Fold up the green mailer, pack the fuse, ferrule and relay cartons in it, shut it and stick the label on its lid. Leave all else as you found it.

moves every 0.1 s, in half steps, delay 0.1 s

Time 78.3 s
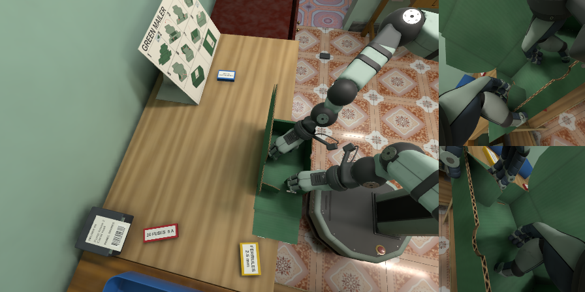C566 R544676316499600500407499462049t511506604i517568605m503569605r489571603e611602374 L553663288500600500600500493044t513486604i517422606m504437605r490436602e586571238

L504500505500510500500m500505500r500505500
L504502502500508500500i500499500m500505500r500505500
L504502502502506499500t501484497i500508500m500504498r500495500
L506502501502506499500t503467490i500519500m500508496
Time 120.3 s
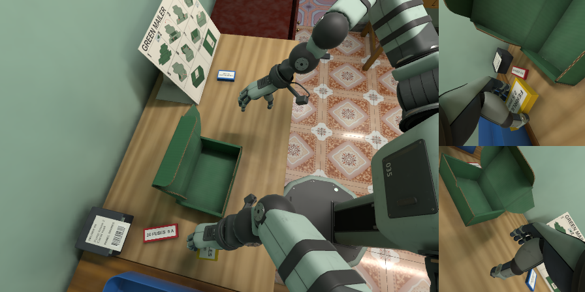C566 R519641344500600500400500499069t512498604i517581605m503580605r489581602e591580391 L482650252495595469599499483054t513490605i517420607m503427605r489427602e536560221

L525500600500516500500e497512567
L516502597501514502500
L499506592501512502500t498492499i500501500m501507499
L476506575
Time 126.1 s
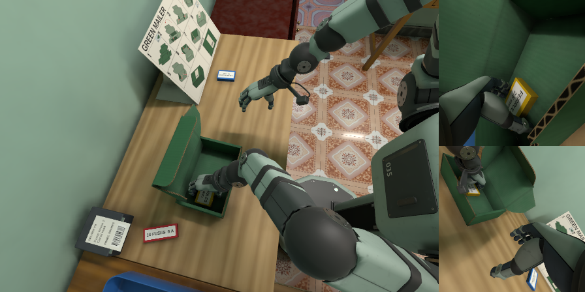C566 R519641344500600500400500499069t512498604i517581605m503580605r489581602e588538333 L477674285491595471595500470074t512504605i518417606m503417605r489417602e530581248

R503498500500502500500e466512425
Re463518427
Re461524431
R503500500500498500500t500498500i500501500m500502500r500502500e462528446 L502494499t500499500i500501500m500501500r500502500
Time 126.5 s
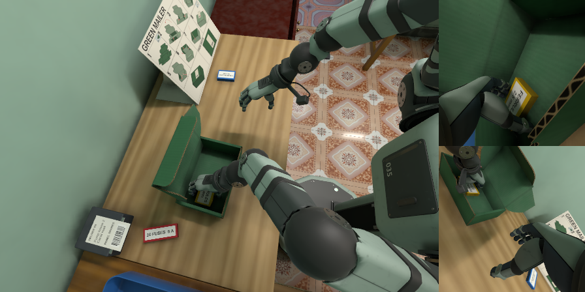C566 R520641344500600500400500499069t512498604i517581605m503580605r489581602e581541317 L477674285491595471595500470074t512504605i518417606m503417605r489417602e530581248

R517500512500484500500e477514500 L502470499t500497501
R535502525498470501500i500501500e495496555 L503444498t501487501i500507501m500504500e506470482
R547504534498464501500e503490582 L507420499t500499500i500501500m500501500
R547504534500462500500 L510412497502502499500t500492501i500504501m500502500
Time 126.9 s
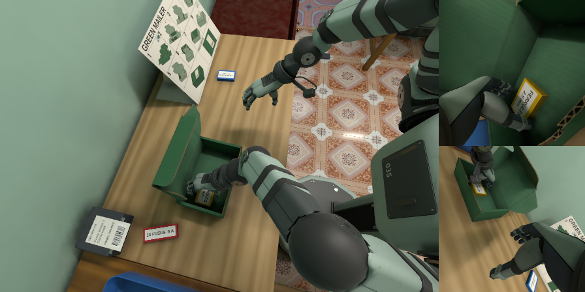C566 R527641349500600500403500478073t512496604i517582605m503582605r489582602e579541324 L478661284490595471595500470064t513497605i518421606m504420605r489419602e531574245

R546504532500460500500 L519424482512506496500t500506499i500498499m500499500
R545504531500460500500 L530446466523510490500
R545502528501460502500 L537464460528512488500
R546502530501460502500 L541478455528512488500
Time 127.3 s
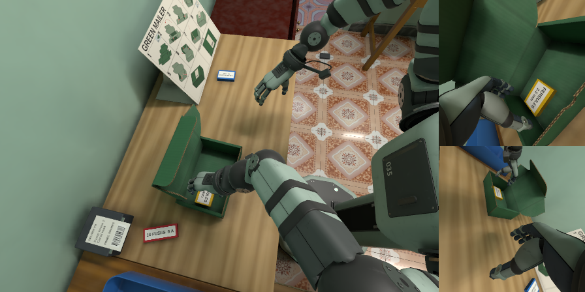C566 R535642356500600500412500453073t512496604i517582605m503582605r489582602e582541340 L483651279495599485593499464069t513501605i518420605m503419605r489419602e533564227

R544502534500462500500 L544480442525512490500
R546504535500462500500 L543478428522508493500
R546504532500462500500 L538476419513504494500
R546504532500462500500 L533478413503500498500
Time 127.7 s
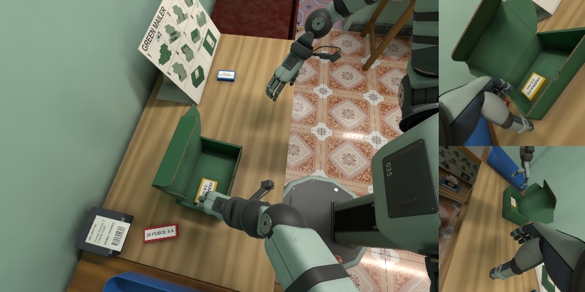C566 R545643363500600500429500430073t512496604i517582605m503582605r489582602e585543351 L492647265499600500591501458070t513502605i518420605m503419605r489419602e538562201

R546504535500462500500 L530478412500498500500e542504408
R546504535500462500500 L529478414500496500500e546512410
R544504534500462500500 L526480420
R541502529500464500500 L522484434499498498500
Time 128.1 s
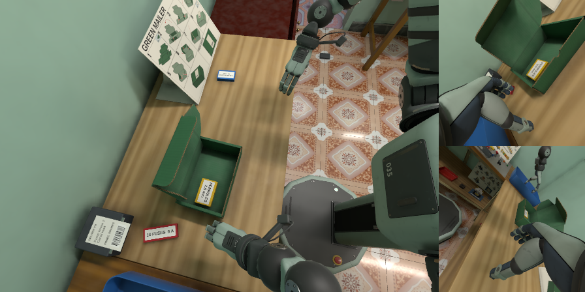C566 R556644372500600500454500411073t512496604i517582605m503582605r489582602e586547359 L498642246499600501592501460070t513502605i518420605m503419605r489419602e548563182

R525502519500478500500 L511490463
hold
R501500502 L502500499
hold
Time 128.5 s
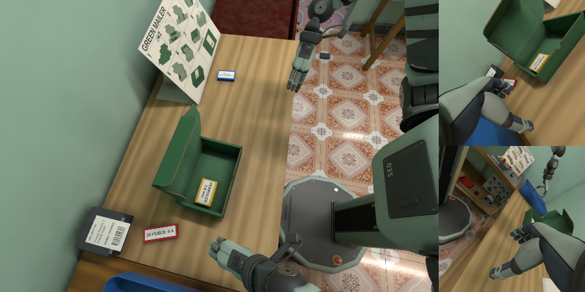C566 R558645373500600499460499408073t512496604i517582605m503582605r489582602e586548361 L499641243500600500592500460070t513502605i518420605m503419605r489419602e552564177

B500499501
R503498498 B501492511
B502480528
B504468545
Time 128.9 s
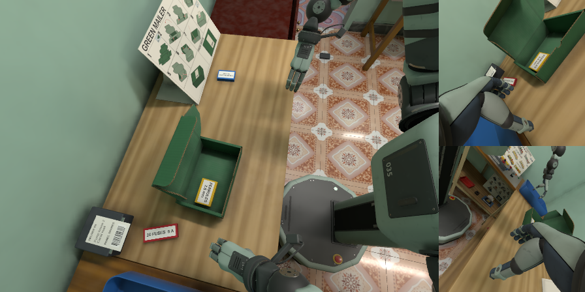C566 R554644373500600500464500407073t512496604i517582605m503582605r489582602e583548363 L500641241500600500593500464070t513502605i518420605m503419605r489419602e555564179

B505460556
B505457559
B505460555
B504469543
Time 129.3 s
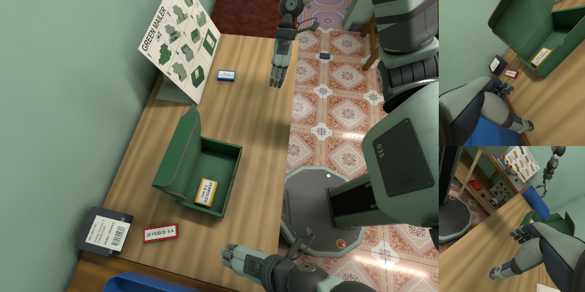C566 R537645380500600499481499402073t512496604i517582605m503582605r489582602e568548373 L508641240500600500598500481070t513502605i518420605m503419605r489419602e572564187

B502482526
hold
hold
hold
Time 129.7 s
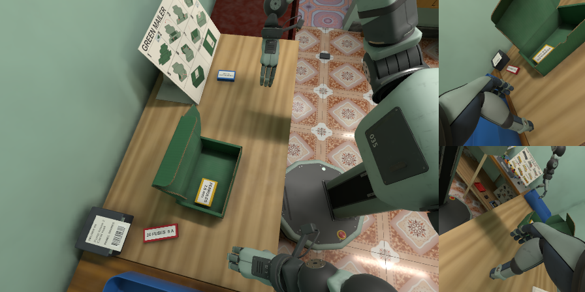C566 R534644380500600500484500401073t512496604i517582605m503582605r489582602e564548374 L510641239500600500599500484070t513502605i518420605m503419605r489419602e577564189

hold
hold
hold
hold
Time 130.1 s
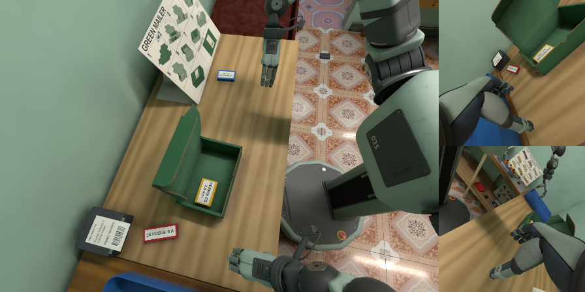C566 R534645380500600499484499401073t512496604i517582605m503582605r489582602e564548375 L510641239500600500599500484070t513502605i518420605m503419605r489419602e577564189

hold
R480504516
R455510536
R436514551
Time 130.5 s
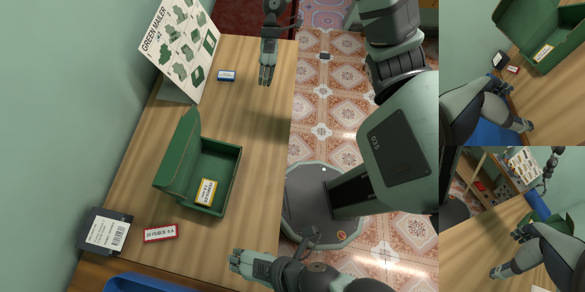C566 R529645383500600500484500401073t512496604i517582605m503582605r489582602e563551379 L510641239500600500599500484070t513502605i518420605m503419605r489419602e577564189

R428516557
R425516560
R423516558501500502500
R425516557
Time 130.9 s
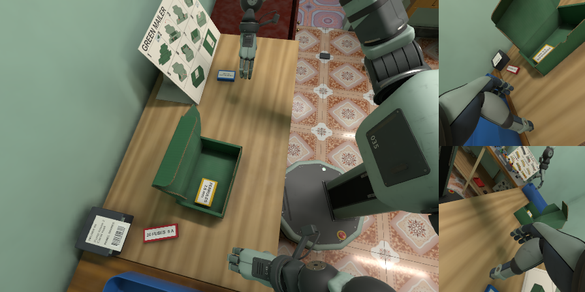C566 R511650397501600499484499401073t512496604i517582605m503582605r489582602e560565393 L510641239500600500599500484070t513502605i518420605m503419605r489419602e577564189

R425516557501498502500
R427518556
R433522553502500503500e485602535
R456536535502502503500
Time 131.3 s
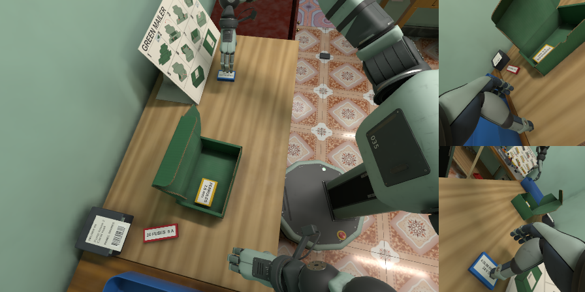C566 R497654408501600500485500401073t512496604i517582605m503582605r489582602e557587404 L510641239500600500599500484070t513502605i518420605m503419605r489419602e577564189

R480550513
R494540502
hold
R502500496
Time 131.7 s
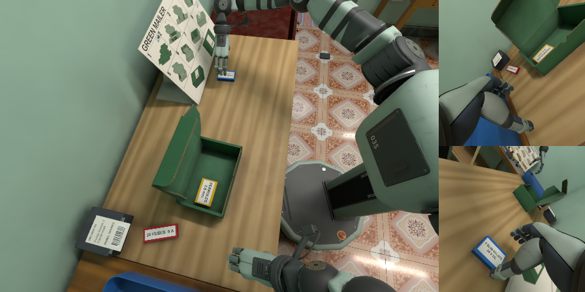C566 R495662411500600500484500401073t512496604i517582605m503582605r489582602e555594405 L510641239500600500599500484070t513502605i518420605m503419605r489419602e577564189

hold
R503500498
R505514496
R509532495
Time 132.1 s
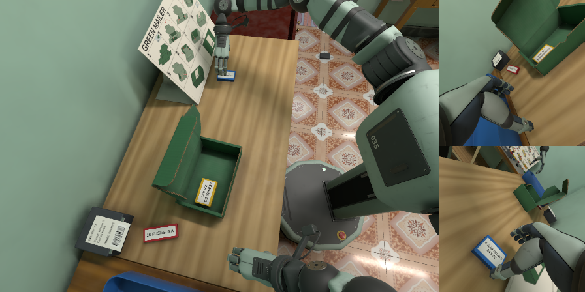C566 R495663410500600500484500401073t512496604i517582605m503582605r489582602e555595405 L510641239500600500599500484070t513502605i518420605m503419605r489419602e577564189

R509542495
R508544497
R503540498
R502534499
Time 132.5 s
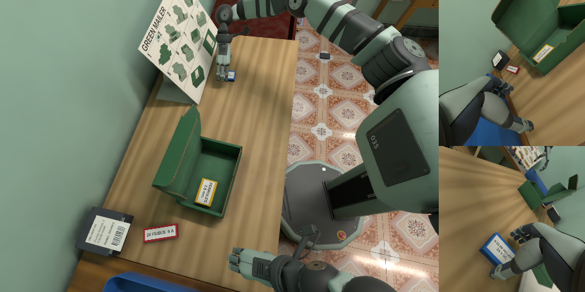C566 R496673410500600500485500401073t512496604i517582605m503582605r489582602e554599405 L510641239500600500599500484070t513502605i518420605m503419605r489419602e577564189

R503520498
R503506498
hold
hold
hold
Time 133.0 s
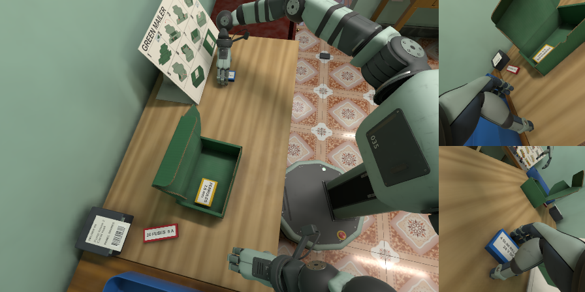C566 R496676410500600500485500401073t512496604i517582605m503582605r489582602e554601404 L510641239500600500599500484070t513502605i518420605m503419605r489419602e577564189

hold
R503496498
R503496495
hold
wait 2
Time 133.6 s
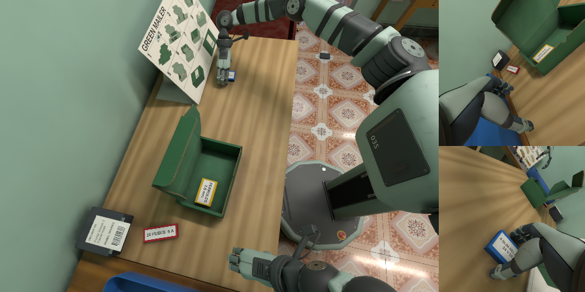C566 R496676409500600500485500401073t512496604i517582605m503582605r489582602e553601404 L510641239500600500599500484070t513502605i518420605m503419605r489419602e577564189

Rt500503500i500497500m500497500r500496500
Rt500505500i500495500m500495500r500494500
Rm500495500r500494500
Rt500505500i500495500m500495500r500494500
Rt500505500i500495500m500495500r500494500
Rt500505500i500495500m500495500r500494500
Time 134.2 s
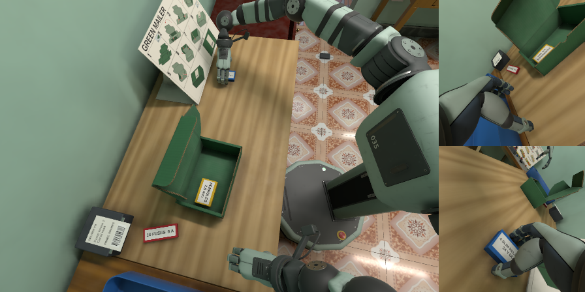C566 R496676409500600500485500401059t512503605i517574605m503575605r489574602e553601404 L510641239500600500599500484070t513502605i518420605m503419605r489419602e577564189

Rt500505500i500495500m500495500r500494500
Rt500504500i500495500m500495500r500495500
Rt500504500i500495500m500495500r500495500
Rt500504500i500495500m500495500r500495500
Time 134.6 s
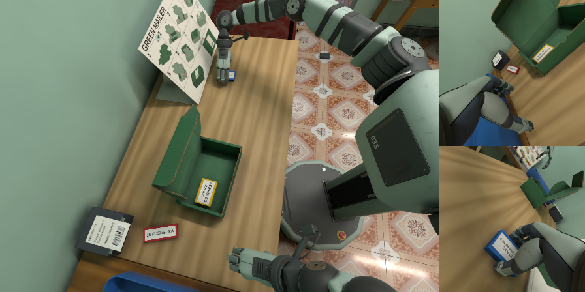C566 R496676409500600500485500401049t512507605i517569605m503570605r489568602e553601404 L510641239500600500599500484070t513502605i518420605m503419605r489419602e577564189

Rt500499500i500495500m500495500r500495500
Rt500499500i500495500m500495500r500501500
Ri500501500m500495500
Ri500499500m499500500r500500501
